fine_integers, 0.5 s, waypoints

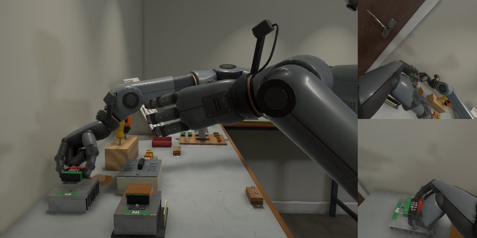R 737 78 920, -4 52 -85, 99 -6 -9, 25, tips 17 15 124, 26 69 125, 6 45 63, -14 43 57. L 472 192 1102, 37 -91 -16, -88 -40 26, 96, tips 17 13 122, 29 -106 124, 6 -107 125, -18 -107 121. Base. Camera 413 770 1160, 11 -98 -15, -99 -11 1
73713,7771,91970,-19625,-18054,-4642,2540,1711,1529,12350,2556,6939,12468,560,4500,6314,-1353,4257,5656,47229,19241,110173,16998,-8380,12120,9600,1685,1262,12196,2906,-10595,12350,560,-10687,12460,-1799,-10703,12098,0,0,0

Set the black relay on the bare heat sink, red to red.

73561,7685,90754,-19381,-18201,-4597,992,1943,3269,12131,2456,5346,11989,560,4451,6381,-1342,4260,5647,47208,19227,110185,16998,-8384,12123,9600,1683,1262,12196,2906,-10595,12350,560,-10686,12460,-1800,-10704,12098,0,0,3
